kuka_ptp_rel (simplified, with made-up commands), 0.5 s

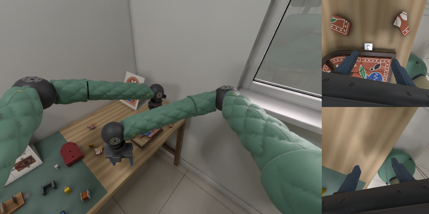R joints 79 19 -99 121 -106 85 112, 516 105 834, 0 0 -100, -15 -99 0, 72. L joints 89 15 -106 87 -91 74 14, 792 -97 833, 0 0 -100, -86 -52 0, 77. Torso joints 660. Base. Camera 151 -15 1432, 78 -13 -61, -17 -99 0

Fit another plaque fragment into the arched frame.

R: PTP_REL {A1 0.22, A2 -0.01, A3 0.20, A4 0.12, A5 0.31, A6 0.17, A7 0.06}
L: PTP_REL {A1 -0.63, A2 -8.10, A3 0.24, A4 -6.76, A5 1.48, A6 0.29, A7 -26.41}
SET_torso({t1 -3.6})
